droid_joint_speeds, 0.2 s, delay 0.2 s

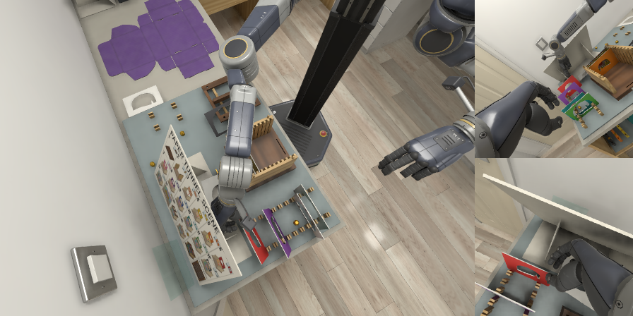R joints -2 84 -78 20 70 -65 68, 736 -39 137, -7 47 -88, 77 -53 -34, 16, tips 15 31 124, 24 63 125, 6 62 125, -10 40 66, -21 39 60. L joints 81 77 -62 118 91 -65 -9, 453 234 302, 31 -10 -94, -71 64 -31, 22, tips 15 -28 124, 24 -66 126, 7 -65 125, -10 -40 66, -21 -39 59. Torso joints 570. Base. Camera 760 -16 813, -29 -16 -94, -47 88 -1

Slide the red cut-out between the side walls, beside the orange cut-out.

[-0.10, -0.07, 0.01, -0.12, -0.03, 0.09, 0.00, 0.83, 0.000, 0.000, 0.000, 0.000, 0.000, 0.000, 0.000, 0.000, 0.000, 0.000, 0.000, 0.000, 0.000, 0.000, 0.000, 0.00, 0.00, 0.00, 0.00, 0.00, 0.00, 0.00, 0.77, 0.000, 0.000, 0.000, 0.000, 0.000, 0.000, 0.000, 0.000, 0.000, 0.000, 0.000, 0.000, 0.000, 0.000, 0.000, 0.000, 0.000, 0.000, 0.00]
